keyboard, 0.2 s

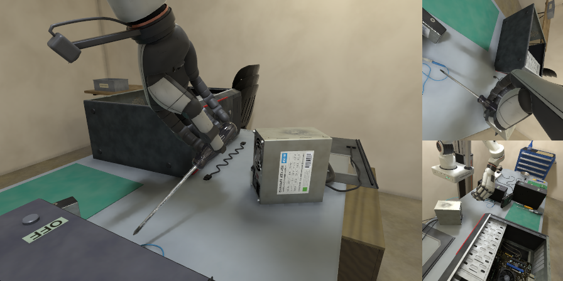R -2 147 406, 64 76 -10, -34 39 85, 24, tips 22 44 176, 30 90 178, 6 89 177, -18 87 173, -40 88 155. Camera 314, 0 33 95, 100 1 0

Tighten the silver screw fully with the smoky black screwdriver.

> a2 r13 w7 k7 q12 l6 x15 thumb -1 0 0 ring 1 -2 -1
